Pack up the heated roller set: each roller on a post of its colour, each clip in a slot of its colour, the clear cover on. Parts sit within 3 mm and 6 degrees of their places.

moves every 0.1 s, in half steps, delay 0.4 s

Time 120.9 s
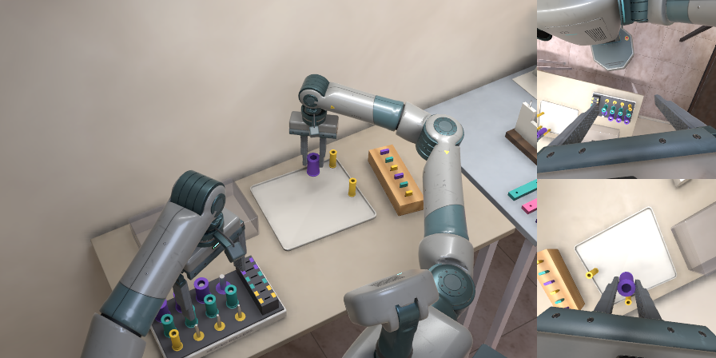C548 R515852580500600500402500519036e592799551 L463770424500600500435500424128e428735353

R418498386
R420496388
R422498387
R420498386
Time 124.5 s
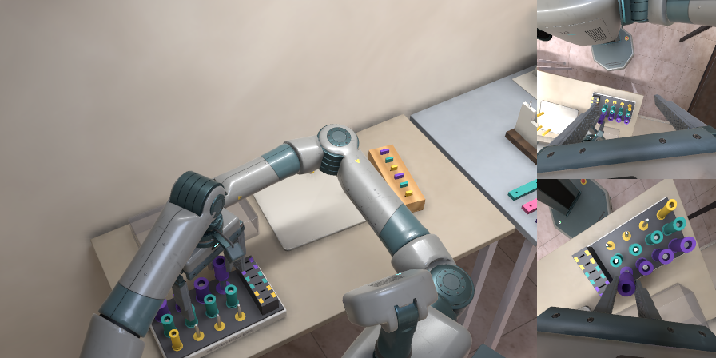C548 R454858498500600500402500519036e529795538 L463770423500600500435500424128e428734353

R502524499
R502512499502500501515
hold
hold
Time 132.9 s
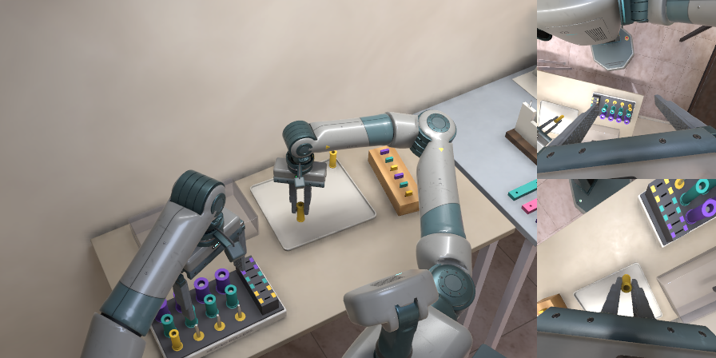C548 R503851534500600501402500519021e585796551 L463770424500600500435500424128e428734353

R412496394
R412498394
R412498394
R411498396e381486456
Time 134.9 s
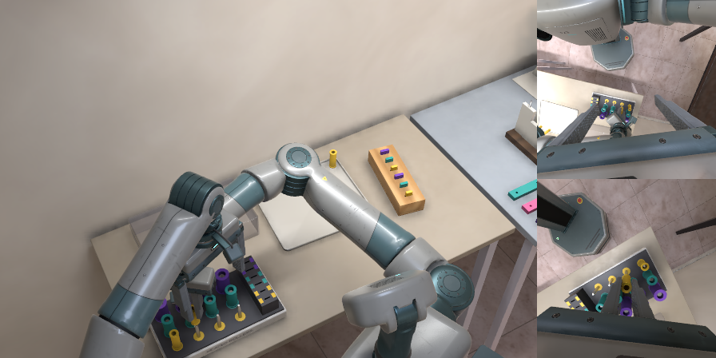C548 R440853462500600501402500519021e505788517 L463770423500600500435500424128e428734353

hold
hold
R504498501
R505498503
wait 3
R502516499
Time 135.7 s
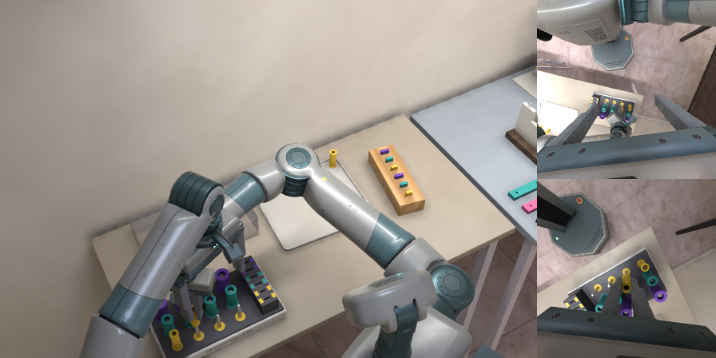C548 R440854462500600500402500519021e505788517 L463770423500600500435500424128e428734353

R503534497
R503560497
R502572499
R504570501
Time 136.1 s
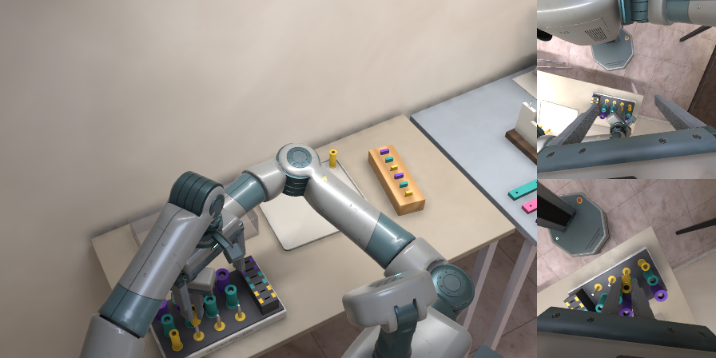C548 R440854463500600500402500519021e505789518 L463770423500600500435500424128e428734353

R504556501
R504534501
R504518501500500500514
hold
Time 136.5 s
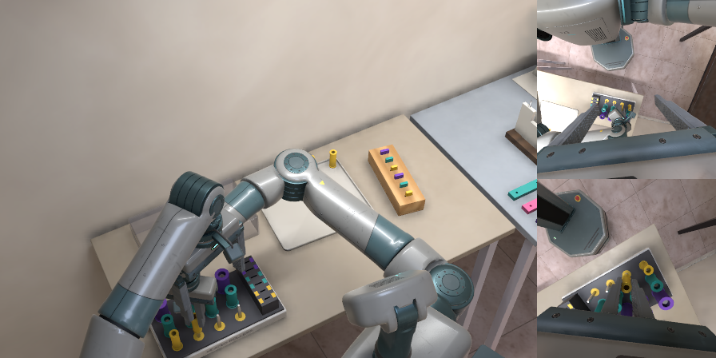C548 R440866462500600500402500519021e504795518 L463770423500600500435500424128e428734353

hold
hold
R502498499
hold
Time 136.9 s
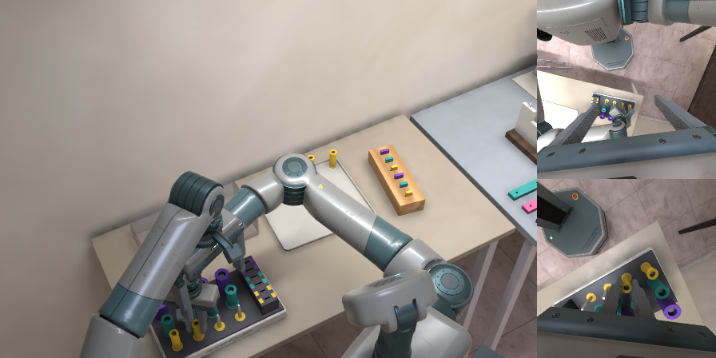C548 R440870462500600500402500519035e504798519 L463770423500600500435500424128e428734353

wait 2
R502456501
R505418505
R520406534
R540428568
R555460599e578482566
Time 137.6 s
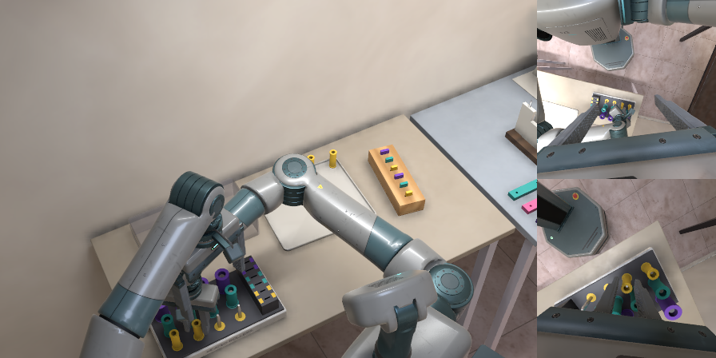C548 R440870462500600500402500519035e504798519 L463770423500600500435500424128e428734353

R563484616e588498573
R566496621e595504572
R566502621e600512570
R566502621e599514563
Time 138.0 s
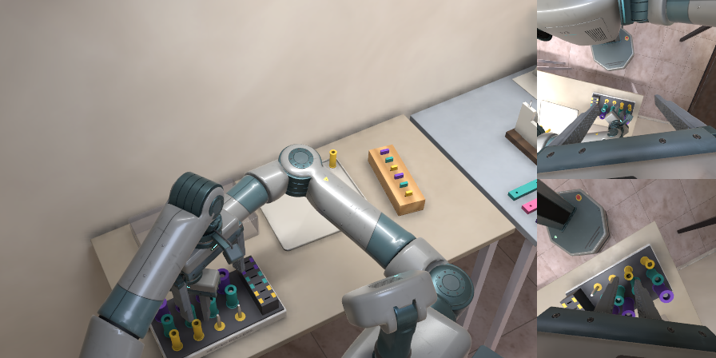C548 R444857469500600500402500519035e512791525 L463770423500600500435500424128e428734353

R566504621e599516557
R566504621e598514551
R568504621
R566504619
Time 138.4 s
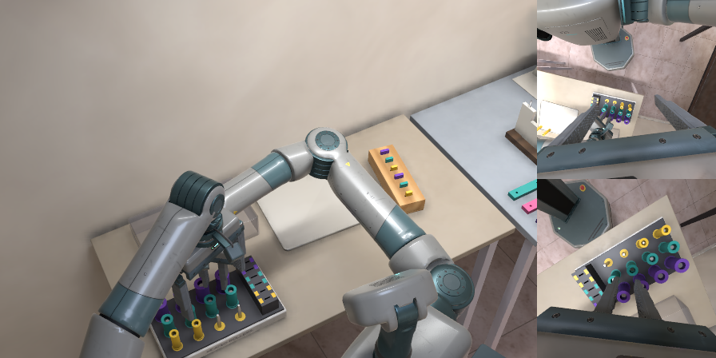C548 R455856490500600500402500519035e529792537 L463770424500600500435500424128e428734353

R566504619
R566504621
R566504621
R566504621
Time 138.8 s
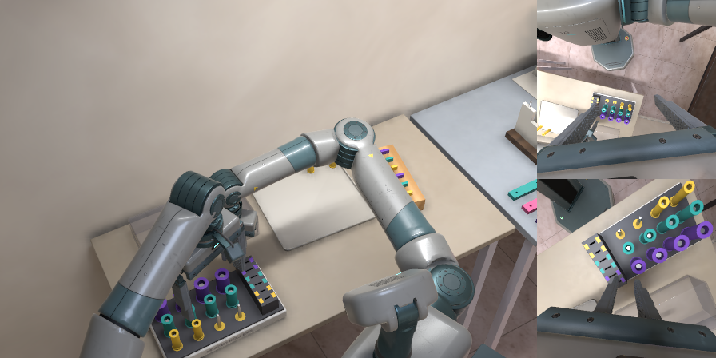C548 R466857511500600500402500519035e546794545 L463770424500600500435500424128e428734353

R566502619e577510514
R564502620e570506510
R564502620
R564504620
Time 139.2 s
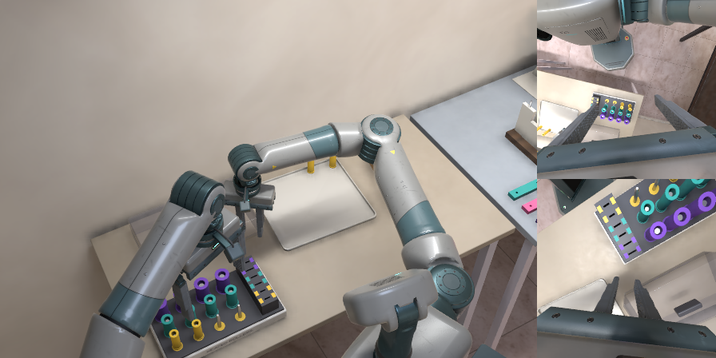C548 R475858529500600500402500519035e558797549 L463770424500600500435500424128e428734353

R566504619
R566504619
R564502618
R564502620
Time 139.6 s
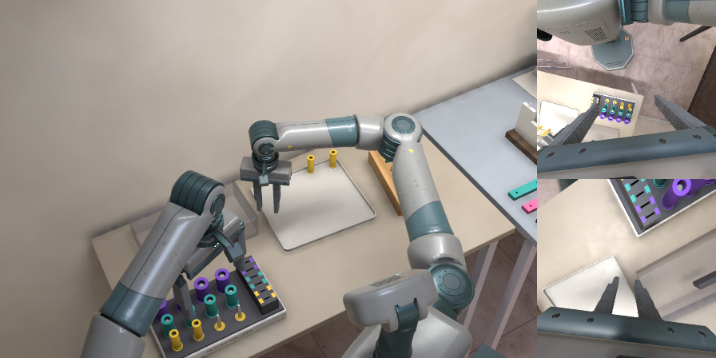C548 R486859550500600500402500519035e571798551 L463770424500600500435500424128e428734353

R564502618e518504501
R564506618e510504501
R564508618e498502501
R559512613
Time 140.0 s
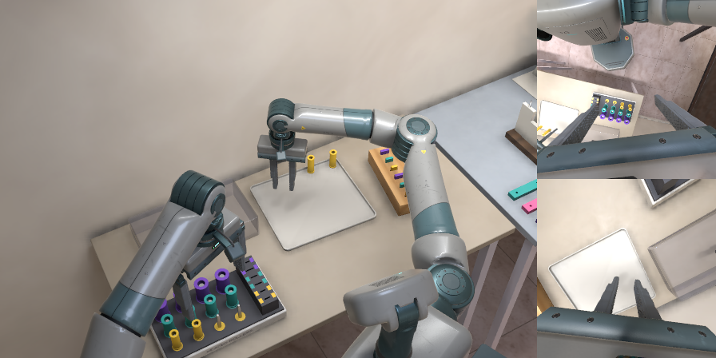C548 R499860574500600499402500519035e581801552 L463770424500600500435500424128e428734353

R556516603
R545524582
R532532558
R517532531
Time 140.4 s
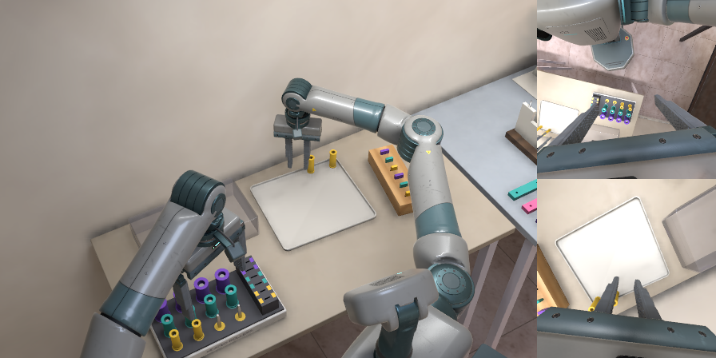C548 R509861592500600499402500519035e583802552 L463770424500600500435500424128e428734353

R507528514
hold
R501506498
hold
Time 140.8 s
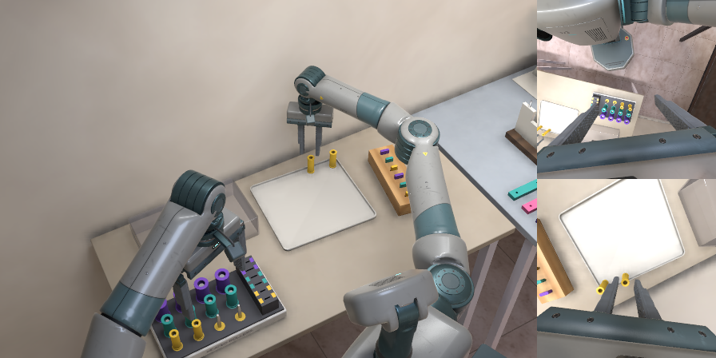C548 R517866609500600499402500519035e581804552 L463770424500600500435500424128e428735353

hold
hold
hold
R497496495
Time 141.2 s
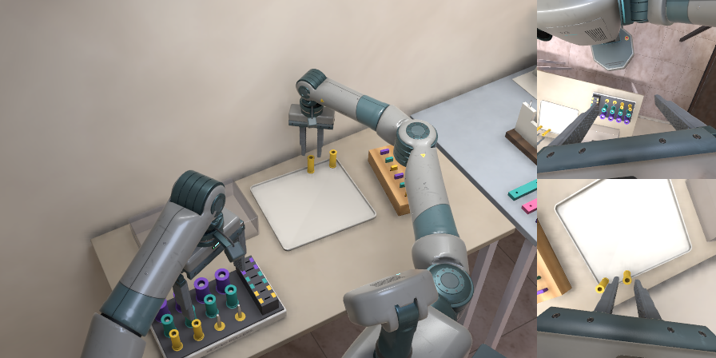C548 R518869610500600500402500519035e581805552 L463770424500600500435500424128e428735353

hold
hold
R499496496
hold
hold
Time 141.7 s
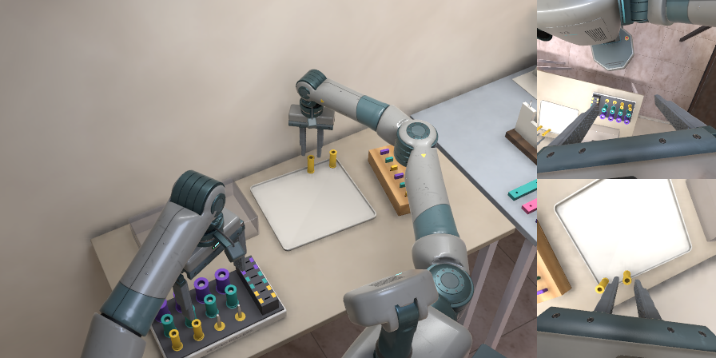C548 R518869610500600500402500519035e581805552 L463770424500600500435500424128e428735353

hold
R501518498
R501540498
R501552498
R501546496
R499530498
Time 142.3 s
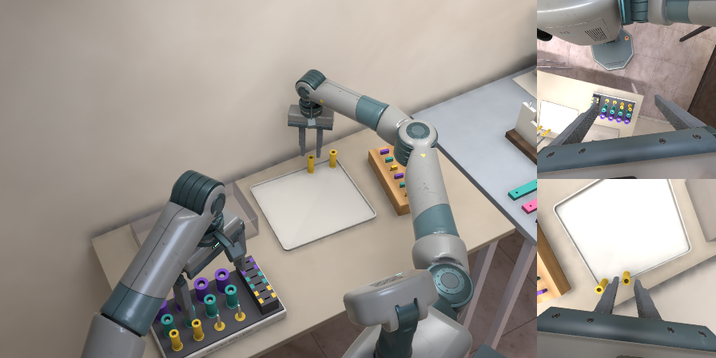C548 R517870610500600500402500519035e581806552 L463770424500600500435500424128e428735353

R501514496
hold
R501498496
hold
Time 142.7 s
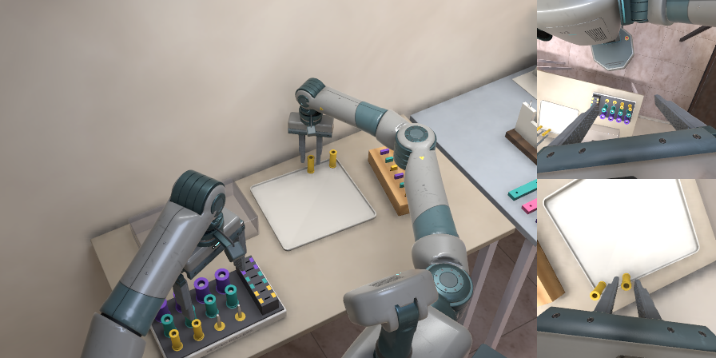C548 R517878610500600500402500519035e581809552 L463770424500600500435500424128e428735353

R501498498500500500465
hold
hold
hold
R499482496
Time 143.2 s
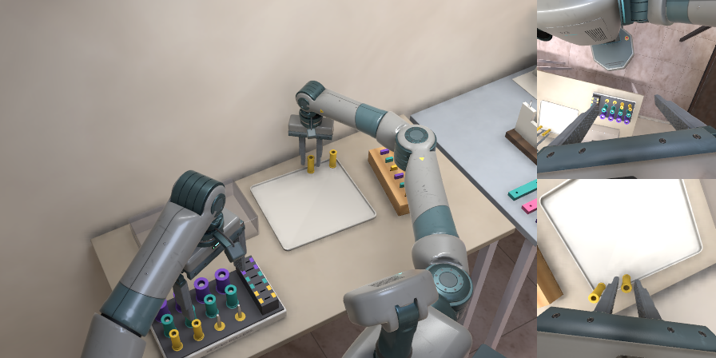C548 R518879610500600500402500519035e581810553 L463770424500600500435500424128e428735353

R499454496
R499420496
R501388496
R493380480
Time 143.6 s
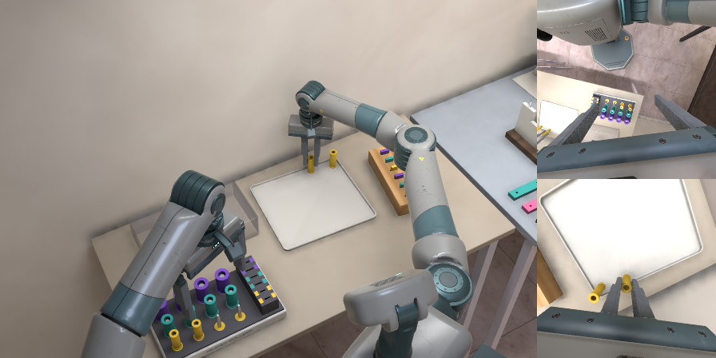C548 R518879610500600500402500519021e581810553 L463770424500600500435500424128e428735353

R480388451
R464414416e503460497
R454444393e507472498
R447468379e507482498
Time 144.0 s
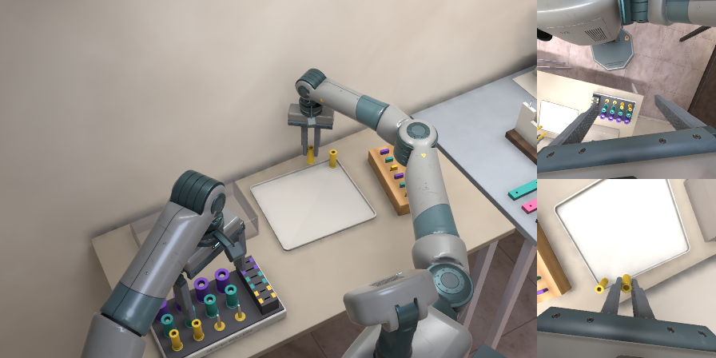C548 R517863609500600500402500519021e581803552 L463770424500600500435500424128e428735353

R445486372
R443494369
R443498369
R441500369
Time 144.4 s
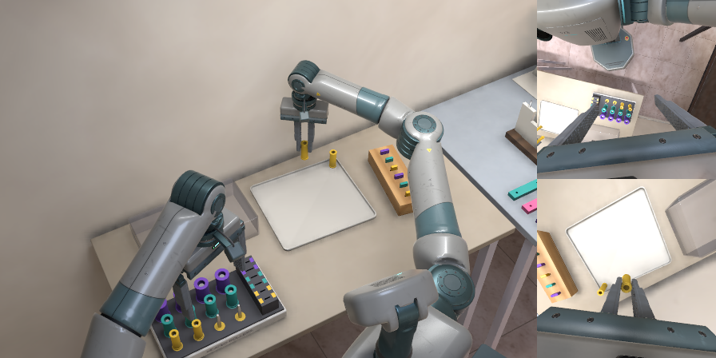C548 R510852594500600501402500519021e583797551 L463770424500600500435500424128e428734353

R442500367
R442500367e459490498
R443500369
R443498369
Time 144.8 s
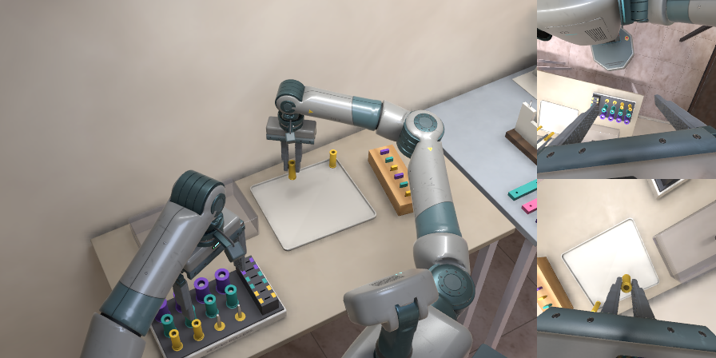C548 R500851572500600501402500519021e582797551 L463770424500600500435500424128e428734353

R443500369
R441498369
R441498369e421488487
R443498371e418482483
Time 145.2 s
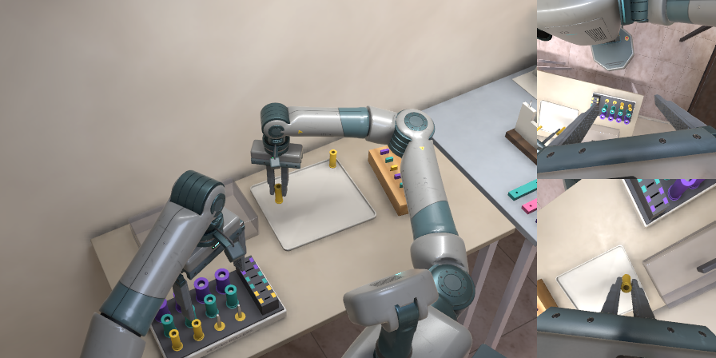C548 R490851550500600501402500519021e574795551 L463770424500600500435500424128e428734353

R443498371
R443498371
R445498372
R445498372
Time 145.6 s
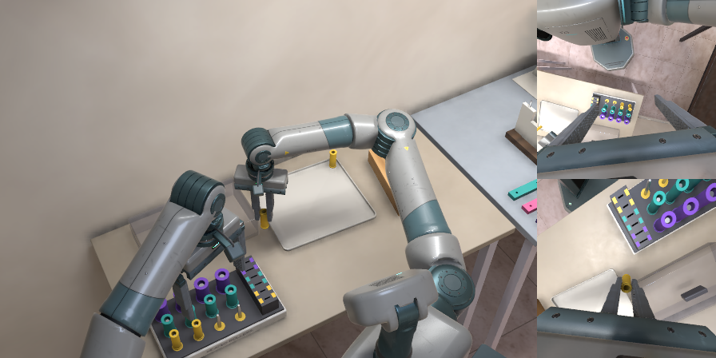C548 R480851528500600501402500519021e561792549 L463770424500600500435500424128e428734353

R445498372
R445498372e399484453
R444500374e398484446
R449500379e403486444
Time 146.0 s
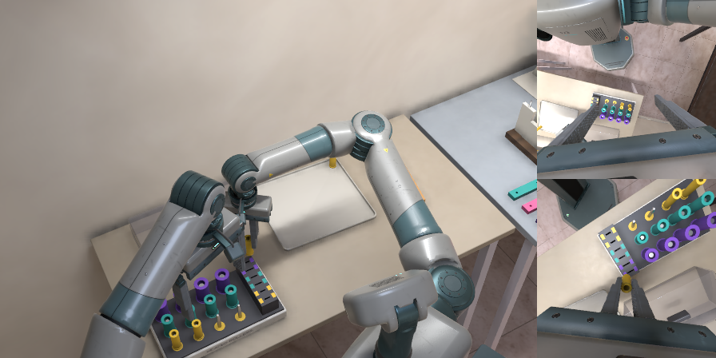C548 R470851506500600501402500519021e545790544 L463770424500600500435500424128e428735353

R452500390e415492447
R460500407
R468504423
R477508444
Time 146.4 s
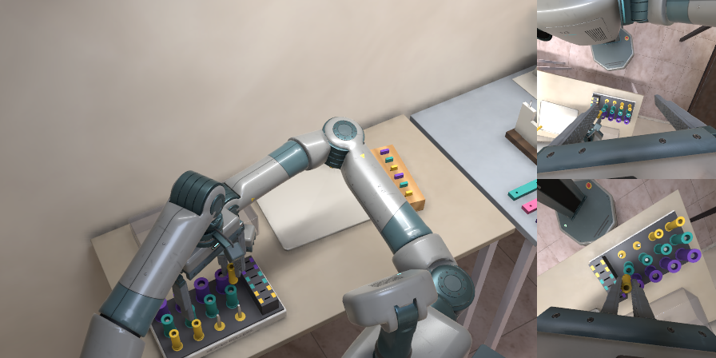C548 R460851485501600501402500519021e528787535 L463770423500600500435500424128e428734353

R488514468
R495512486
R501508496
hold
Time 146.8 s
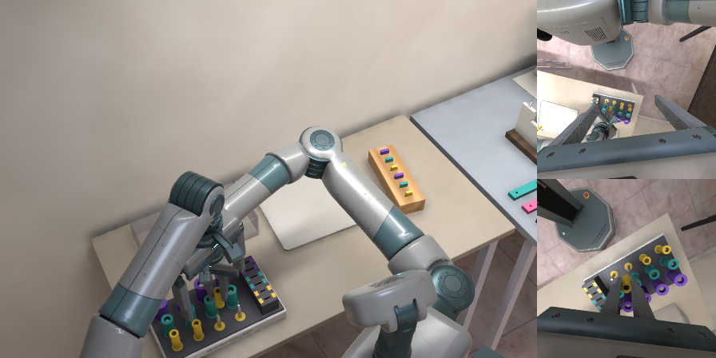C548 R454852471501600500402500519021e516786527 L463770423500600500435500424128e428734353

hold
hold
hold
R504498501
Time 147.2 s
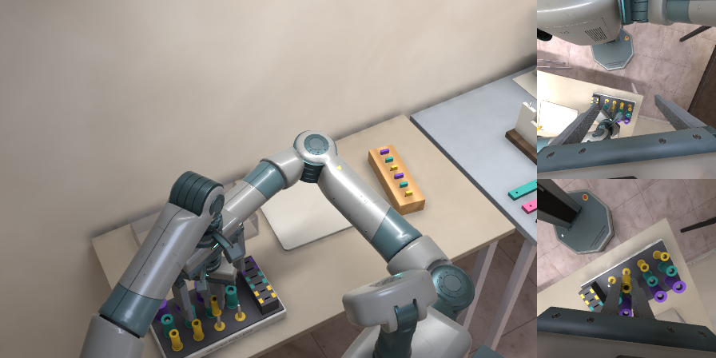C548 R453854469500600500402500519021e515787526 L463770423500600500435500424128e428734353

R505500503
hold
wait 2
R502514499
R502534499
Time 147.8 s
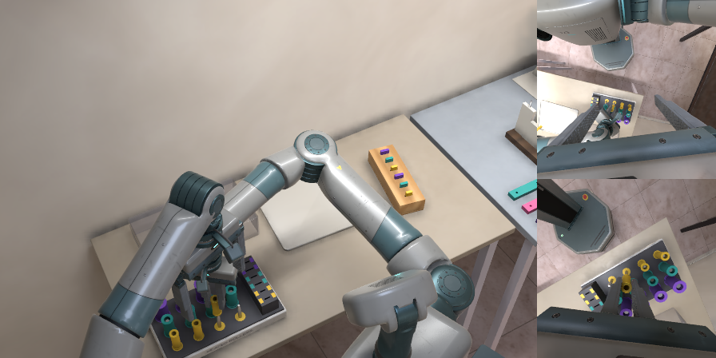C548 R453854469500600500402500519021e515787527 L463770423500600500435500424128e428734353

R502558499
R502572499
R502570499
R502558499
R502536499
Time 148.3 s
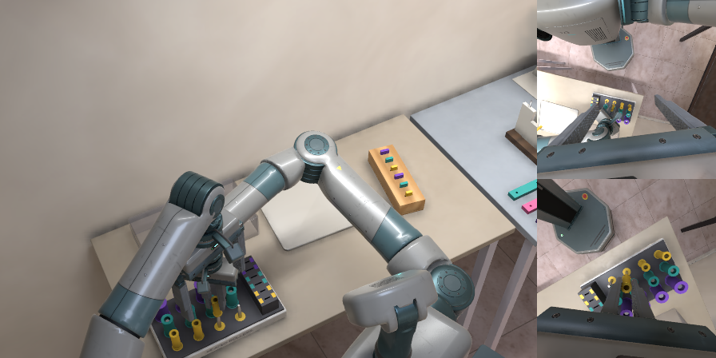C548 R453858469500600500402500519021e515790527 L463770423500600500435500424128e428734353

R504518501499500502514
hold
hold
hold
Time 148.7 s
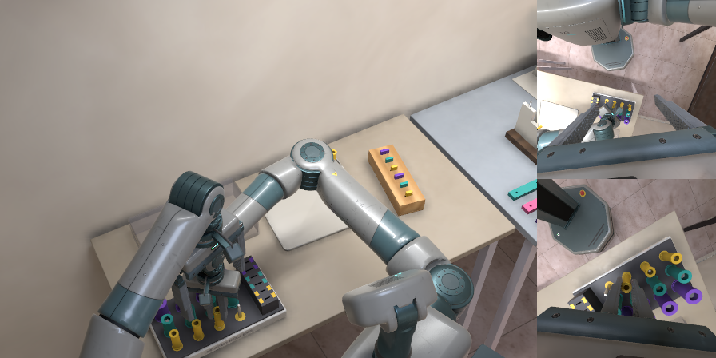C548 R453869469500600500402500519021e514797528 L463770423500600500435500424128e428734353

hold
hold
R502456499
R505418505e509448496
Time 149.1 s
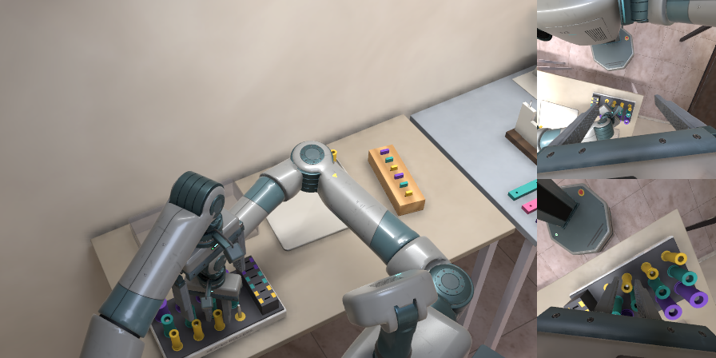C548 R453871469500600500402500519035e514798528 L463770423500600500435500424128e428734353

R520408532
R540428566
R557462598
R565482614
R568496619
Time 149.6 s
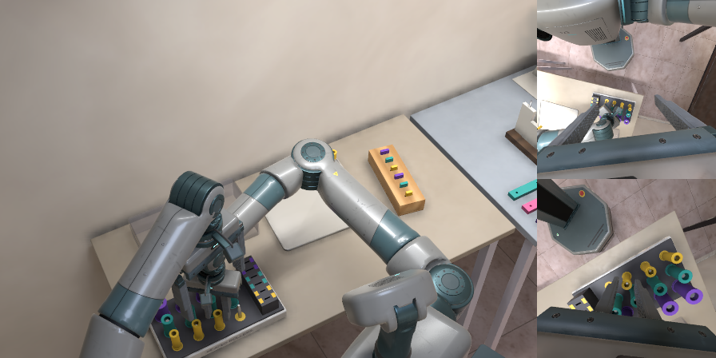C548 R454863470500600500402500519035e516791529 L463770423500600500435500424128e428734353

R570502620
R570504618e609516549
R570504618e607510541
R570504618
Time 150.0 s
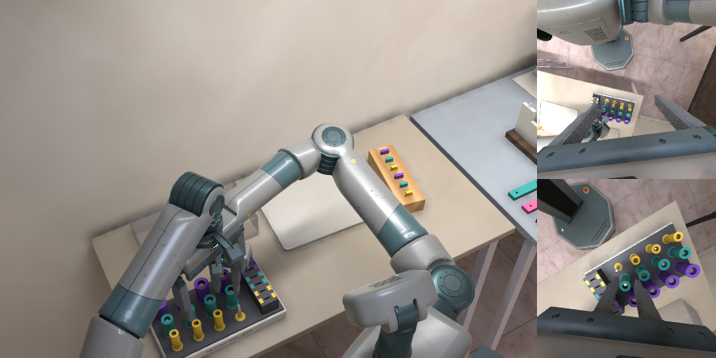C548 R461856483499600500402499519035e528790536 L463770423500600500435500424128e428734353

R568502619
R568504619
R568504619
R570504618
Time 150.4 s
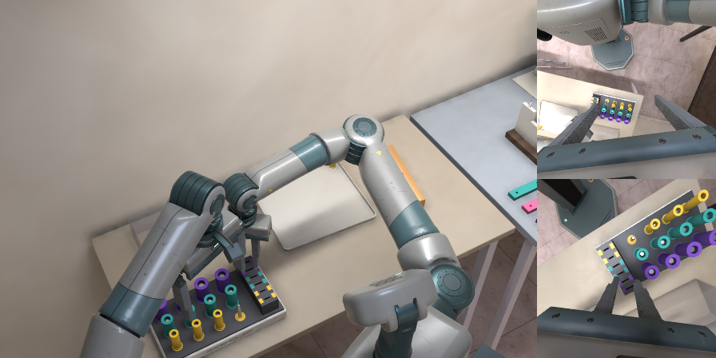C548 R474857507499600499402499519035e552793547 L463770424500600500435500424128e428734353

R568504619e584514510
R569504617502500499500e577512506
R569504617e572508502
R569502617
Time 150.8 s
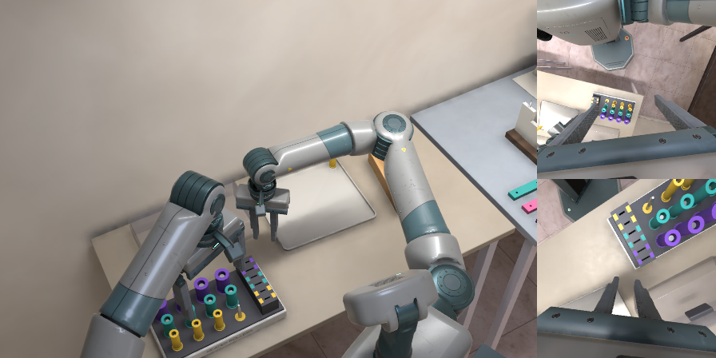C548 R486858527499600499402499519035e570797551 L463770424500600500435500424128e428734353

R568502619
R568502619
R569504617
R569502617
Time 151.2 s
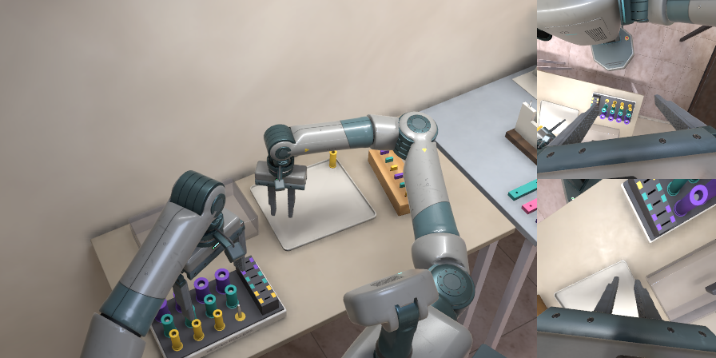C548 R496859546500600499402500519035e581798552 L463770424500600500435500424128e428734353

R569504617
R567502617
R567504617e511500499
R567504617
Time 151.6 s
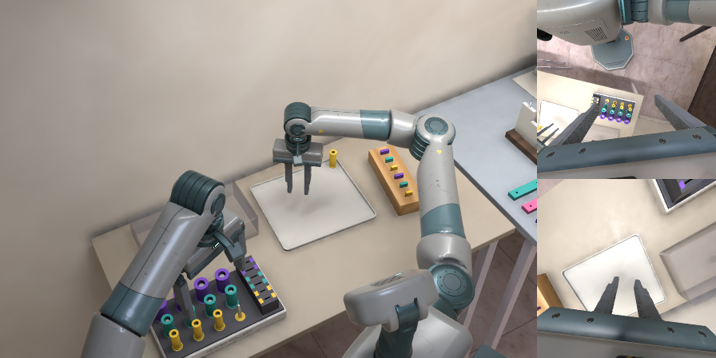C548 R509860569500600499402500519035e593801551 L463770424500600500435500424128e428734353

R567504617
R564510612
R556516602
R545526582
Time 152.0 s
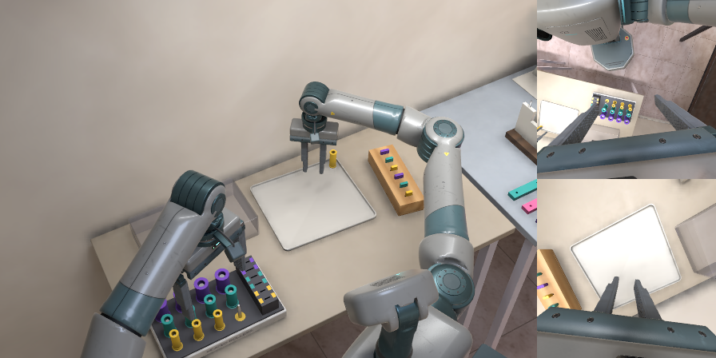C548 R521861590500600499402500519035e596802551 L463770424500600500435500424128e428734353

R532532560
R520532534
R509526515
R501516502
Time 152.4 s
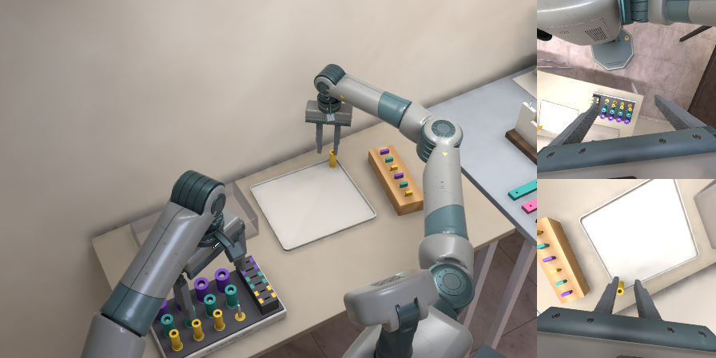C548 R532863609500600499402500519035e594803551 L463770424500600500435500424128e428735353

hold
hold
hold
hold
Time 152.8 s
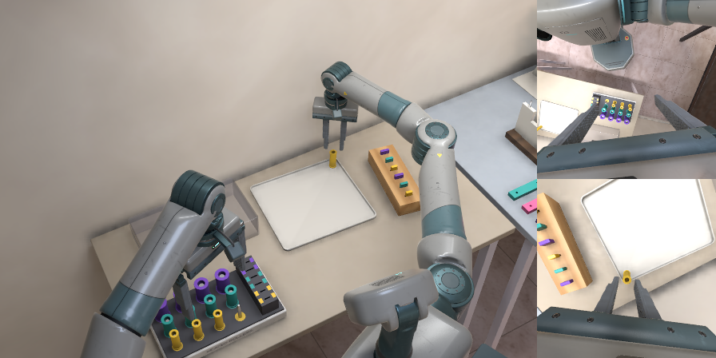C548 R535869615500600500402500519035e592806552 L463770424500600500435500424128e428735353

hold
R499494496
R498494493
hold
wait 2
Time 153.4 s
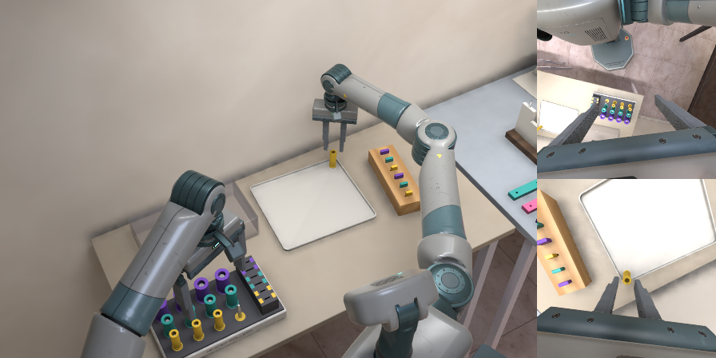C548 R535870615500600500402500519035e593806552 L463770424500600500435500424128e428735353

R499520498
R499542498
R499552496
R501546496
R501530496
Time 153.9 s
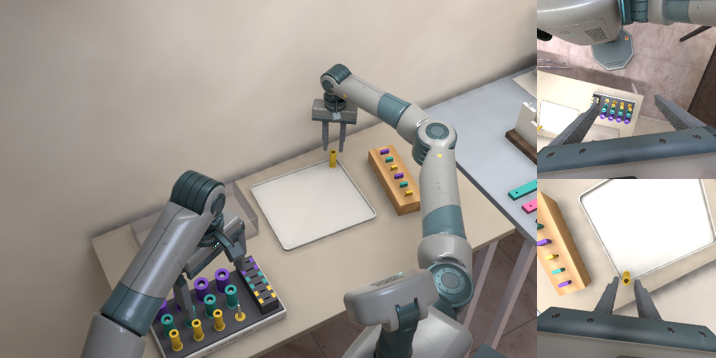C548 R535869615500600500402500519035e593806552 L463770424500600500435500424128e428735353

hold
hold
R501498498
R501498498500500500464
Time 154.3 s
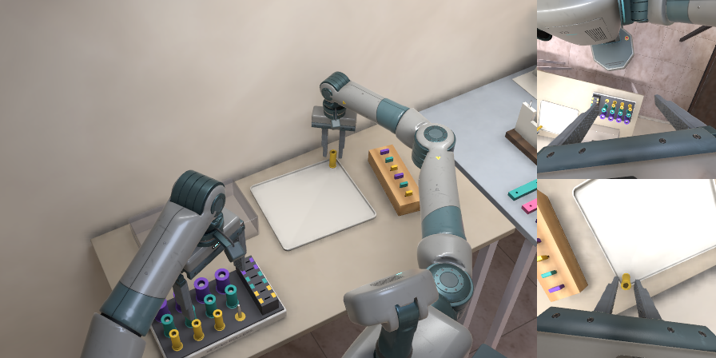C548 R535878615500600500402500519035e593809552 L463770424500600500435500424128e428735353

hold
hold
hold
R499492498
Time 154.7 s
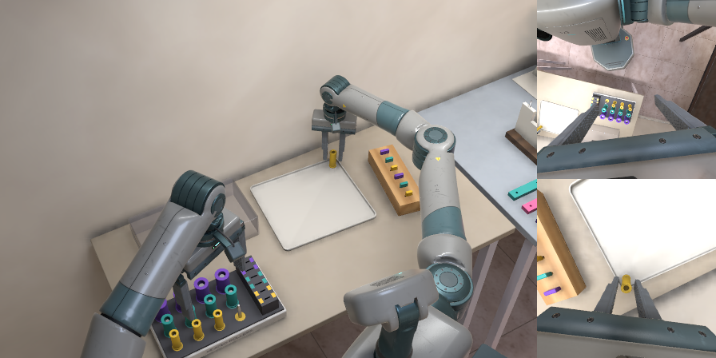C548 R535879615500600500402500519035e593810552 L463770424500600500435500424128e428735353

R499468498
R499438498
R501402496
R499382489e488446497
R486382465e497446495
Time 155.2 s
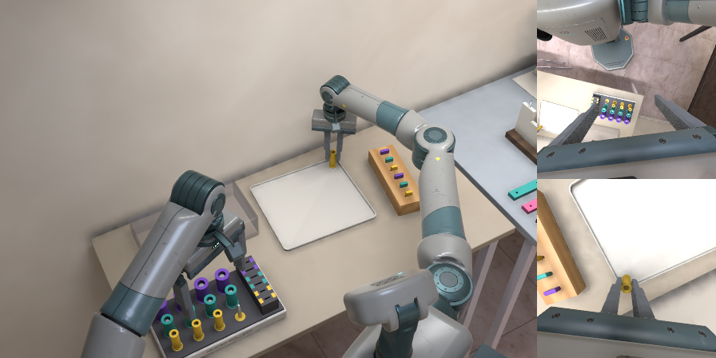C548 R535879615500600500402500519021e593810552 L463770424500600500435500424128e428735353

R470398434e505456495
R455430403
R447458385
R441480377
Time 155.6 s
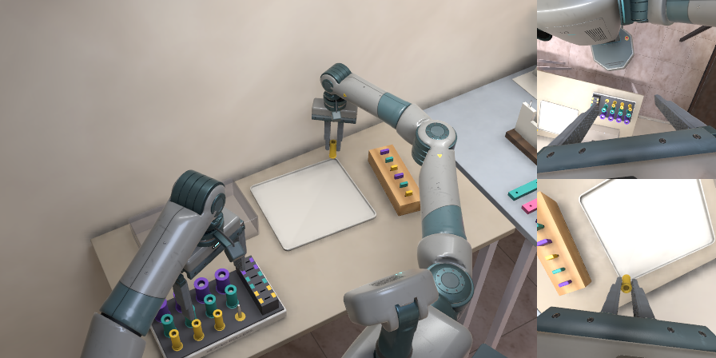C548 R534863614500600500402500519021e593802551 L463770424500600500435500424128e428735353

R438490372
R437496370
R439498370
R439498370e477494502
